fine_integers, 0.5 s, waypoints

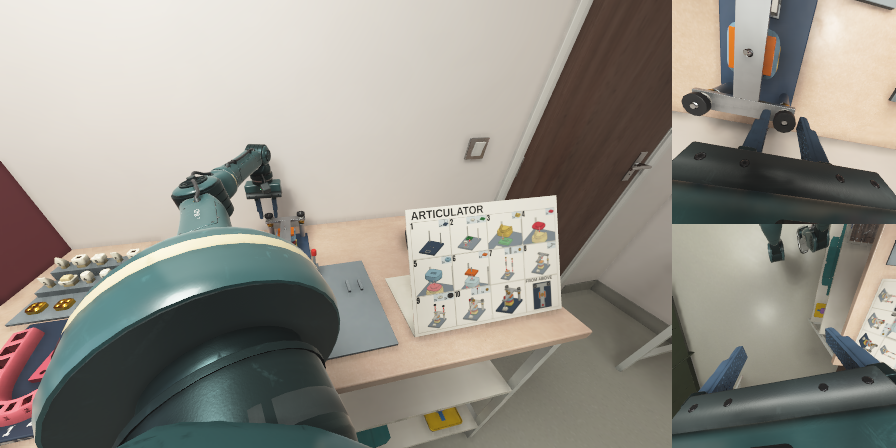R 389 -148 372, 0 0 -100, 0 100 0, 110. L 214 791 118, 0 0 -100, -94 35 0, 38. Base. Head 60 32. Camera 74 77 513, 42 73 -53, 86 -50 0
38933,-14784,37238,-5,31416,5,11000,21383,79107,11839,17895,-25818,-21,3780,0,0,0,10442,5636

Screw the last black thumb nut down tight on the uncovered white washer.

38938,-14793,37200,-5,31417,3,11000,21359,79096,11921,28466,-13254,-9,3780,-20,7,0,10416,5641
